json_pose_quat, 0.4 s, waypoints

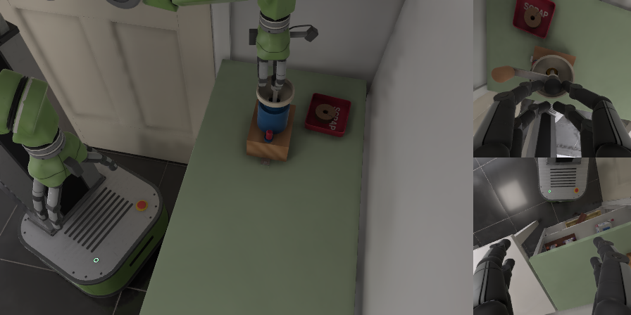R 373 -108 236, 0 0 -100, 0 100 0, 126, tips 18 -74 147, 18 74 147, -18 74 147, -18 -74 147. L 536 335 234, 0 -1 -100, 55 -84 1, 28, tips 19 22 147, 18 -22 147, -18 -10 143, -18 9 143. Base. Camera 824 -256 918, -29 45 -84, 85 53 0
{"right": {"position": [0.373, -0.108, 0.236], "rotation": [0.001, 0.000, 1.000, 0.000], "gripper": 0.126, "thumb": [0.018, -0.074, 0.147], "index": [0.018, 0.074, 0.147], "middle": [-0.018, 0.074, 0.147], "ring": [-0.018, -0.074, 0.147]}, "left": {"position": [0.536, 0.335, 0.234], "rotation": [0.004, 0.958, 0.287, 0.000], "gripper": 0.028, "thumb": [0.019, 0.022, 0.147], "index": [0.018, -0.022, 0.147], "middle": [-0.018, -0.010, 0.143], "ring": [-0.018, 0.009, 0.143]}, "base": [0.000, 0.000, 0.000]}

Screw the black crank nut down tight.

{"left": {"position": [0.550, 0.326, 0.233], "rotation": [-0.001, 0.714, 0.700, 0.000], "gripper": 0.032, "thumb": [0.019, 0.024, 0.147], "index": [0.018, -0.025, 0.146], "middle": [-0.018, -0.022, 0.146], "ring": [-0.018, 0.022, 0.146]}}
